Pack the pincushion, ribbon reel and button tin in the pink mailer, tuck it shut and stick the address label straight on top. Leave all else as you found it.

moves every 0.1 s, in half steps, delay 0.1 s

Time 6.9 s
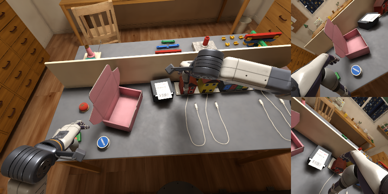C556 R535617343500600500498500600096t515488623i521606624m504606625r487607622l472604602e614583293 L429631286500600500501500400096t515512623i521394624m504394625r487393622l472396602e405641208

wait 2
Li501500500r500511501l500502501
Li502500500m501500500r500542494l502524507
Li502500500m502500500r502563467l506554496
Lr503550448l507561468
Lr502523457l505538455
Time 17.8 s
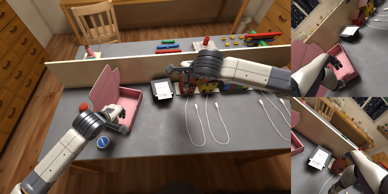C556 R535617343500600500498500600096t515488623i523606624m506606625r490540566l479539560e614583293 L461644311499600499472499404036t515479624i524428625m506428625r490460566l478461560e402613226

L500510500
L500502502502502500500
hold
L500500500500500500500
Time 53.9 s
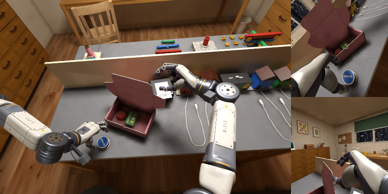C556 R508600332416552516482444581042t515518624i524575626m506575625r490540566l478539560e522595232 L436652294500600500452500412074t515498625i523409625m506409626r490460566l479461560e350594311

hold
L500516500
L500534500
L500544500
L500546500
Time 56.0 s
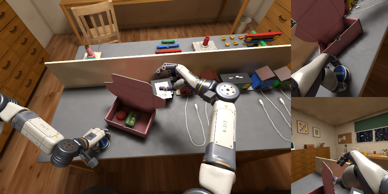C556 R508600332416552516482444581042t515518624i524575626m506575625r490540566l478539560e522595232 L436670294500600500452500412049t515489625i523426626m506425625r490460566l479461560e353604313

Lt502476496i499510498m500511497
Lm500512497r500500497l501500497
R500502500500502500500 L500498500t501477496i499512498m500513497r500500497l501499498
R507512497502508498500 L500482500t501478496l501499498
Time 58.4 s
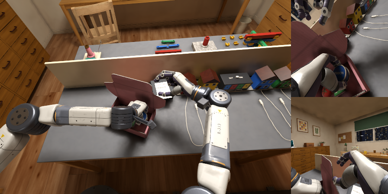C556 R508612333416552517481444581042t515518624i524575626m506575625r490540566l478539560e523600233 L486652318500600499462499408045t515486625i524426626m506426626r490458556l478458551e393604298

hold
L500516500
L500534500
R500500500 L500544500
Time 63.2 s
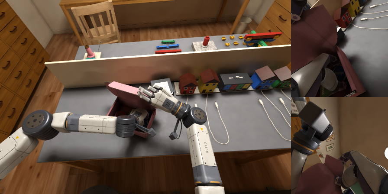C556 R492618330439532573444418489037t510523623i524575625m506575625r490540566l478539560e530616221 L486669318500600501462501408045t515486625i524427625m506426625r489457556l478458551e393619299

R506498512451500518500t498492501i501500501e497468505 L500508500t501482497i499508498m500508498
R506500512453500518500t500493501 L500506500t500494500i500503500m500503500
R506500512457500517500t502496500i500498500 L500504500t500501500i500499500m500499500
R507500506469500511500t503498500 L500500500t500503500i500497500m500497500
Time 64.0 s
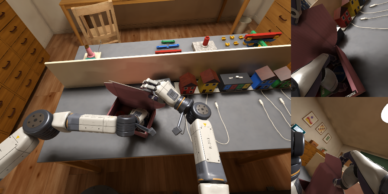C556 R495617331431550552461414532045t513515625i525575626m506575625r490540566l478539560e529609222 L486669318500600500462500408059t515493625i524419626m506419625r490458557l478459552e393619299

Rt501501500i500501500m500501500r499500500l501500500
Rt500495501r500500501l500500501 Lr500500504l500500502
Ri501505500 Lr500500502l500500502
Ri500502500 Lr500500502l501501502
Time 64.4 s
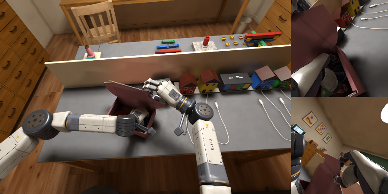C556 R496616331431551552461414532037t515522624i524574625m506574625r490540565l479539559e529608221 L486669318500600500462500408067t515494625i524412626m506412625r490460563l478460557e393619299

Ll501501503
R500500498 Lr500500501
Lr500500501
hold
R498500500
hold
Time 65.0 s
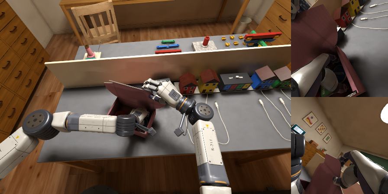C556 R496616330431550552461414532041t515519624i524576625m506575625r490540566l479539559e529608221 L486669318500600500462500408067t515494625i524412626m506412625r490460566l479461560e393618299

hold
R510494494 L500476500
R520486486 L500452500t500495500i500504500m500506500
R527480481 L500436500t500489500i500510500m500512500
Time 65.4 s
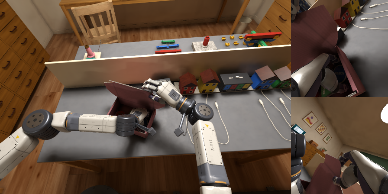C556 R497615330431551552461414532041t515519624i524576625m506575625r490540566l479539559e530608220 L486666318500600500462500408067t515494625i524412626m506413625r490460566l479461560e393616299

R527480479t500501500i500499500m500499500 L498438498502500500500i500510500m500512500
R525482481501498496500 L498452500509508496500t500491500i500509500m500505500
R522484482504498493500i500499500 L494474499516518491500t500497500m500503500
R520488486507496487500 L482482500525530491500t500497500e448486531
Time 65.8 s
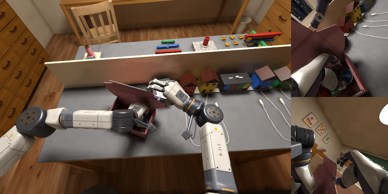C556 R502611325432551552459414531040t515519624i524575625m506574625r490540566l479539559e531606217 L486655318502600504458504409043t515482625i524424626m506424625r490460566l479461560e390612301

R517490487511494480500 L469480499529540490500t500496499i500504499m500504499r500500499l500500499e428484539
R515496487512492474500 L455474498528548494500t500499500i500500499m500501500r501500500l501500500
R517502487512492472500 L444470502527552498500
R517506489515490471500 L437468506529554500500
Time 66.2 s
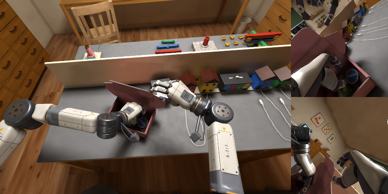C556 R506610323437556553447418524039t515520624i524575625m506574625r490540566l479539559e530605217 L481651319511597520438522425037t515479624i524427625m506427625r490460566l479461559e378609307

R517512489517488469500 L432468510528554502500m500499500
R517516489517488469500 L431468513525554506500r499500500e387478518
R514520491517488469500 L431468517525554508500e392472509
R514524491519486469500 L434468520527554506500e393474501
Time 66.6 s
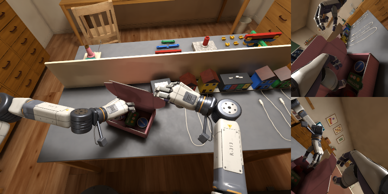C556 R510612320446563555429430510039t515520624i524575625m506574625r490540566l479539559e529603218 L467643321520592534414533460040t515481625i524425625m506426625r491460566l479461560e355606313

R514526493519486469500 L437472527528554504500e399474494
R514526493517486471500 L441476534526554504500e410472488
R512524494516486473500 L446480539524552503500e426458482
R509522496513488476500 L456482539522544503500
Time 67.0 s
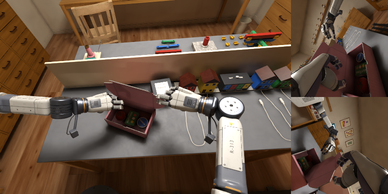C556 R513617319455567559415447494039t515520624i524575625m506574625r490540566l479539559e529602220 L454637327531585541406533503040t515481625i524425625m506426625r490460566l479461560e334600313

R507520497511490478500 L467484540520536500500
R504516499510490482500 L473490537518534502500e472554506
R504518499513490480500 L470490542518538502500e481594512
R506522501513490476500 L464490549520544502500e492606510
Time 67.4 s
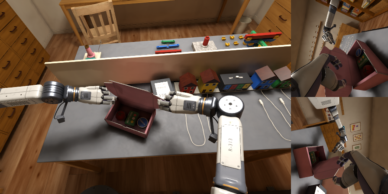C556 R515622318460568562409462483039t515520624i524575625m506574625r490540566l479539559e528602221 L447633335543579543411530534040t515481625i524425625m506426625r490460566l479461560e325600311

R508524500516488475500 L459490554524548501500e504588509
R506522501518482475500 L457488554526554502500e519556506
R503522503515478477500 L460488551526556502500e531530507
R501518506513478480500 L468490542526556504500e543510508
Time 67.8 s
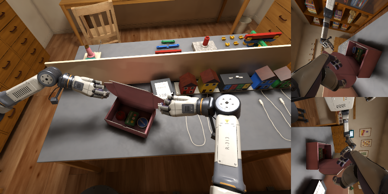C556 R516626318466567566406482471039t515520624i524575625m506574625r490540566l479539559e528602222 L439631346556573538428521566040t515481625i524425625m506426625r490460566l479461560e325618313

R501514506510478482500 L478496534526556504500e554494508
R501510506508478483500 L489500522524552503500
R496510507505482489500 L499504514520544502500
R494512509501490494500 L508510510512528501500
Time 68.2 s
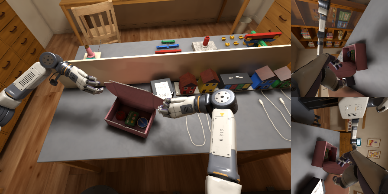C556 R516629320465566566411497455039t515520624i524575625m506574625r490540566l479539559e526601228 L434630353568568526459506591040t515481625i524425625m506426625r490460566l479461560e335619315

R496510509500496498500 L511512507508516502500
R497506505 L507508504
hold
L500500500500500500500
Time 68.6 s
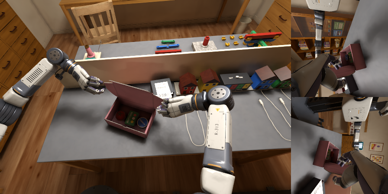C556 R515631321463567565413500450039t515520624i524575625m506574625r490540566l479539559e524601231 L436631354572567520473500596040t515481625i524425625m506426625r490460566l479461560e343618315

hold
hold
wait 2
Re503520503
Re505532503
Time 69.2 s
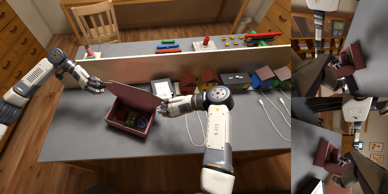C556 R515631321463567565413500451039t515520624i524575625m506574625r490540566l479539559e524601231 L436631354572567520473500596040t515481625i524425625m506426625r490460566l479461560e343618315

Re504530501
R500500502e502528502
Re501530506
Re499530504
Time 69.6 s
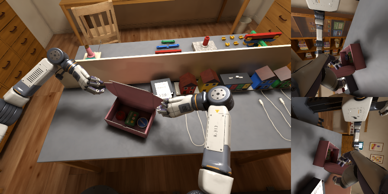C556 R515631321463567565413500451039t515520624i524575625m506574625r490540566l479539559e525607231 L436631354572567520473500596040t515481625i524425625m506426625r490460566l479461560e343618315

Re499530506
Re498530510
R500500500e496530507
Re496528509 Le500502502
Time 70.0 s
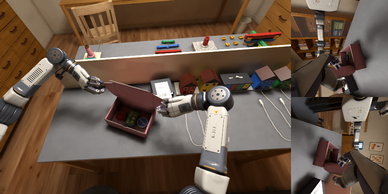C556 R515631321463567565413500451039t515520624i524575625m506574625r490540566l479539559e525614233 L436631354572567520473500596040t515481625i524425625m506426625r490460566l479461560e343618315

hold
hold
hold
hold
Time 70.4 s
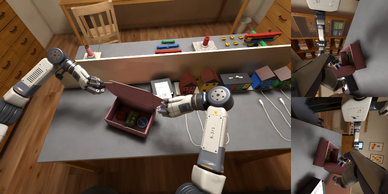C556 R515631321463567565413500451039t515520624i524575625m506574625r490540566l479539559e524617234 L436631354572567520473500596040t515481625i524425625m506426625r490460566l479461560e343618315

hold
R496508507t500505500i500495500m500495500 L510508502t500494499i500504500m500505500
R491514514 L518514504
R488518518t500505500i500495500m500495500 L521518505t500495500m500505500
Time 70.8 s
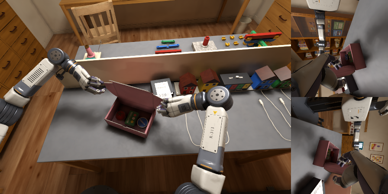C556 R515632322463567565413500451035t515522625i524572625m506571625r490540566l479539559e524617234 L437632354572567520473500596035t515478624i524427625m506428625r490460566l479461560e344618315

R490516518t500505500i500495500m500495500 L521518507t500497500i500504500m500505500
R490516518t500504500i500495500m500496500 L519516506t500497500m500505500
R490514516t500504500i500495500m500495500 L518512504t500496500i500503500m500505500
R493510511t500505500i500495500m500495500 L512508503i500503500m500505500
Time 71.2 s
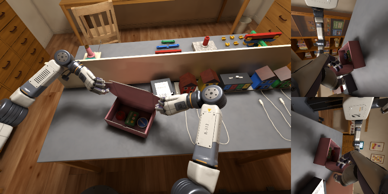C556 R512636326463567565413500451023t515527625i524566625m506566625r490540566l479539559e522618237 L441636355572567520473500596025t515473624i524432625m506434625r490460566l479461560e348619315

Rt500505500i500495500m500495500 Lt500497500i500503500m500505500
Rt500505500i500495500m500495500 Lt499496500i500503500m500505500
R500498498500502500500t500505500i500495500m500495500 Li500503500m500505500
R497500493500510500500t500505500i500494500m500499500 L497500493500492500500t500496500i500503500m500505500
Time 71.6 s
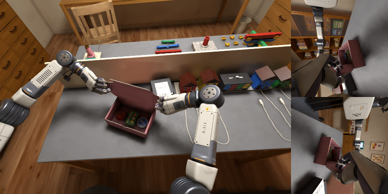C556 R512636327463567565413500451012t515533625i524560626m506560626r490540566l479539559e521619238 L443637356572567520473500596016t515469624i524435625m506440625r490460566l479461560e350620315

R492500488500518500500t500500499i500494500 L497500487500482500500t500498500i500503501m500501500
R488500481500526500500t500499499i500494499m500500499 L497500479500472500500t500501500i500504501m500499500
R482500480500534500500t501507498i499498499m500496499 L498502473500466500500i500505500
R476502478500538500500t502520494i498495497m500492497r500500498l500501498 L501502467500462500500i500507500e430498495
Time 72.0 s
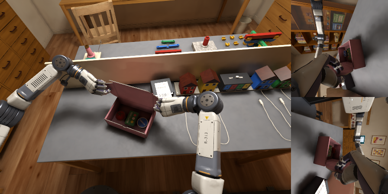C556 R510637325473567569407500464009t515532624i524552625m506560625r490540566l479539559e526621230 L442637353568567530459500591015t514470625i524439626m506441626r490460566l479461560e342622315

R474502480500540500500t503529489i497491495m499487494r500500497l501500497 L505502466500460500500i500506500
R471502481502538500500t503528488i498490496m499485493l501500497 L509500467500460500500i500506500
R470502487502540500500i498490496m499485493r500500497l501501498 L513502470500462500500t501491498i499503498m500504498
R469502491500540500500r500500497l500500498 L517502471500462500500t502480494i498506496m499509496r500500498l500500498
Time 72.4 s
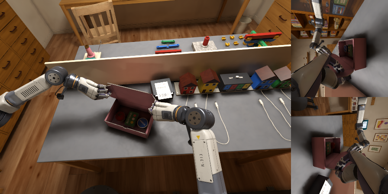C556 R506637321494567574400501492000t515539623i523551624m506557625r490540563l479539556e532623214 L442637347556567549435500576014t514473625i524447626m506441626r490460566l479461560e330620314

R468502495500540500500t503524490i498490495m499489494l500500498 L520502474500460498500t503471490i497509495m499513494r500500497l500500497
R468504497502540500500i498489494m499491495r500500497l500500498 L524502475500460498500t503473490i498509496m499513494r500500497l501500497
R469506499502538500500 L524504477500460498500t502478491m499512493r500500497l501499497
R469508501502538500500m500493496r500501497l500501498 L525506479502460498500t502478491i498509496m499511494r500500497
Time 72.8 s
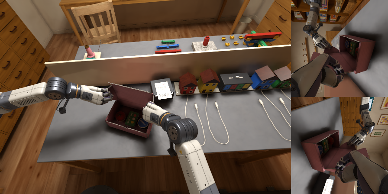C556 R500637320516567573402501521000t515540623i523551624m506554624r491540560l479540554e534621205 L446638342540567563416500554000t515463623i522451623m506446624r490460563l479461557e327612313

R468508505502540500500 L526506483502460498500i498510496m500510495l500500498
R470512504504538499500 L524510485502460498500i497511495r500500497l500500498e542490505
R473516500505536497500t502522490i497486494m499494497r499501499l500501499 L520514484506462499500m500507497l500500498e544500506
R477522493507532495500 L513522480511468498500e542512505
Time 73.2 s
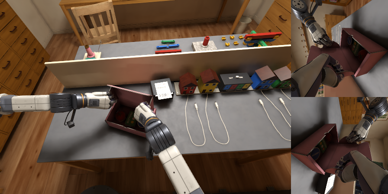C556 R495638320536564567412500547000t516541623i523553624m506554623r491541557l479541552e534619205 L449639338522565573404500529000t515463623i521451624m506449623r490460560l479461554e333607314

R481530485510526494500 L505528479513474499500i500513494r500499498l500499498
R486538480512518492500i498485493m500495498r500501499 L497536477513480499500
R488544479512512490500t501517493i499488495m500497499 L493542478515486499500
R492544482510508490500t500506498i499496498m500499500 L494544482516490500500t502477490i494510495m500503499r500499499l500499499
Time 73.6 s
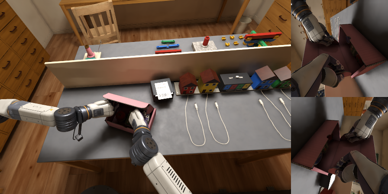C556 R491644316550557566421499561000t516540623i523553625m506553623r490542556l478541551e534621205 L449644333511557581401500513000t515464623i526452623m505451622r490459557l478460552e340610315

R493540484508506490500t500499500i499501500m500502500r500499500 L495542487515494499500
R498526491506504493500t500498500i500503500m500504500e499524494 L497526493508496500500
Rt501498499i500504500m500505500 L498514500i497513494r499499499
Rm500502500
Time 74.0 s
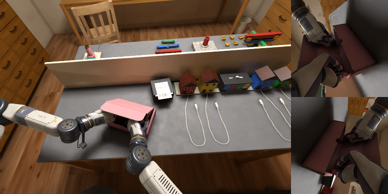C556 R490650313555550567423500563004t514536624i522555625m506555623r490541556l478541551e534626202 L448649331509549587401501510000t512463623i522451624m506450623r490458556l478459551e341617315

Ri499502500
hold
Lt506477491i498514493
Rt501503499
R502502502
hold
Rt501503500 Lt507477490i498514492m500503499
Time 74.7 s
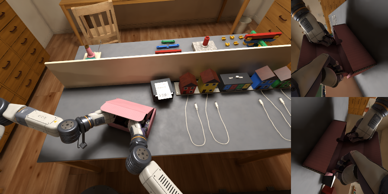C556 R490650314555550567423500564007t515535623i521557625m506556623r490541556l478541551e534627202 L448649331509549587401501510000t512463623i521451624m506450623r489457556l478459551e341617315

hold
Rt501503500
R500500490
R498500473t501503499e501508478
R497498458e502508466
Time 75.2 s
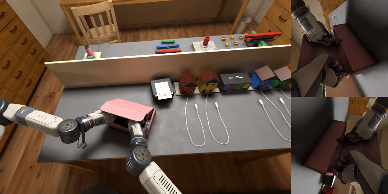C556 R490650312555550567423500564006t516536624i521558625m506556623r490541556l478541551e534627202 L448649331509549586401501510000t512463623i521451624m506449623r489457556l478459551e341617315

R496496454498498502500e503506458
R494490456488494506500e502494466 Li498515492m500502500
R483480455475488511500t499497501i501502501m500502502r500499502l500499501e503478476
R468462458465484517500t499496501m500503502r500499506l500498505
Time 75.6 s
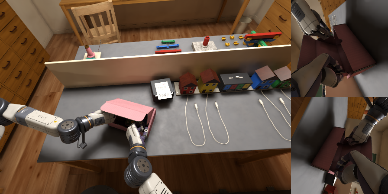C556 R488648303552555566421501561004t517538623i521558625m506556623r490541557l478541551e534627194 L448649331509549587401501510000t512463623i522451624m506449624r489457556l478459551e341617315

R453444463458482523500t499496501i502503500m500503502r500500505l500499504
R444430477451480526500m500502501r500500503
R443420500449482528500i501501500r500500502l501500502 Lt508478491i497515491
R449424517449484528500m500501500r500500502
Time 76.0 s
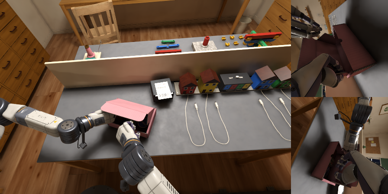C556 R478637295533580550413505549011t516534624i523561625m506560625r490541562l478540556e534621199 L448649331509549587400501510000t512463623i522452624m506449624r489457556l478459551e341617315

R459442526451484528500r500500502l500500502e475462601 Le502502502
R472464523456484525500r500500502l500500502
R488482518462488522500r500500502
R498502516472492516500r500500502
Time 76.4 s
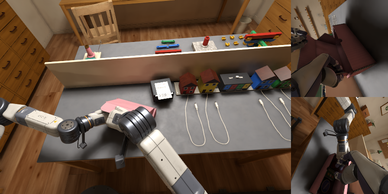C556 R469627299511597523407502537012t515534624i524561625m506560625r490540564l478540558e530615220 L448649331509549587400501510000t512463623i521452623m506449624r489457556l478459551e341617315

R505514515484496509500 Li497516491
R505522515l501499501
R506524518
R507522516500500500500
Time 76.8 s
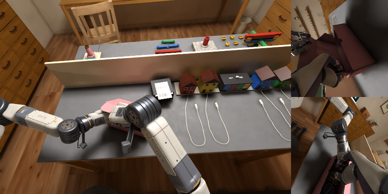C556 R470630302505599513406500535012t515534624i524561625m506561625r490540566l479539559e528616226 L448649331509549587400501510000t513463623i523452623m506449624r489457556l478459551e341617315

hold
hold
hold
Rm500501500 L502502502500500500500
hold
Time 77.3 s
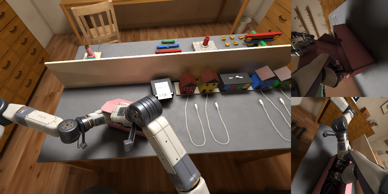C556 R470631303505599514406500534012t515534624i524561625m506560625r490540566l479539560e528617227 L448649331509549587400501510000t513463623i523452623m506449624r489457556l478459551e341617315

hold
Rr499500500 Lt509478491i495516491m500502499
Rm500501501 L500500500500500500500
hold
L502502500
